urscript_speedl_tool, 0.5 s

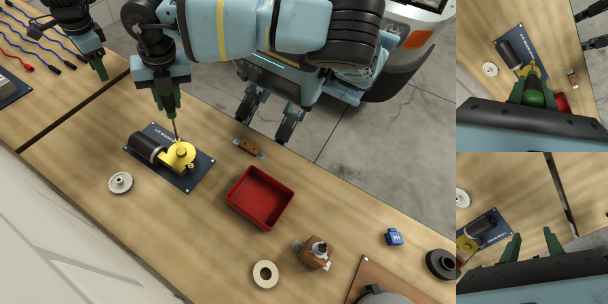R -330 470 544, -1 100 0, -64 -1 77, 46. L -124 446 412, -1 100 -1, 97 1 23, 29. Base. Camera 1494, 3 85 53, 100 -3 0

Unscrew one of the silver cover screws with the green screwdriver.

speedl(in_tool([0.000, 0.000, 0.000, 0.00, 0.00, 0.00]), a=5) # right
rq_move(147) # right
speedl(in_tool([-0.002, 0.002, -0.009, 0.00, 0.00, -0.11]), a=5) # left
rq_move(254) # left
set_base([0.000, 0.000, 0.000])
